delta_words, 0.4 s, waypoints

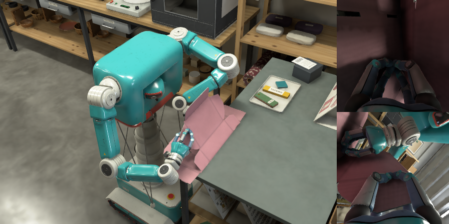R 24 1073 1126, 42 -26 87, -4 -96 -27, 1, tips 0 -6 122, 7 0 122, 0 8 123, -6 0 123. L 131 1188 1214, 65 63 -43, 74 -64 21, 0, tips 0 7 122, 8 0 121, 0 -3 119, -9 0 123. Base. Camera 1206, -4 65 76, 100 6 0

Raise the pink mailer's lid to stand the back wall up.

R right 6 down 6 near 2 ccw 1 tipleft 2 close 1t500518487i475500479m500473478r526500477 L left 1 down 7 away 1 tipaway 1 tipleft 1t500497498i499500500m500497501r505500498
